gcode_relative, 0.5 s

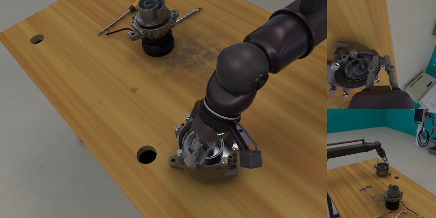R 137 1196 134, 4 49 -87, 19 85 49, 12. Camera -48 1348 628, 51 -30 -81, -65 -75 -13

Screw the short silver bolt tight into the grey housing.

G91 G1 X0.6 Y-0.7 Z-0.3 A-8.1 B23.3 C-46.4 S9.1
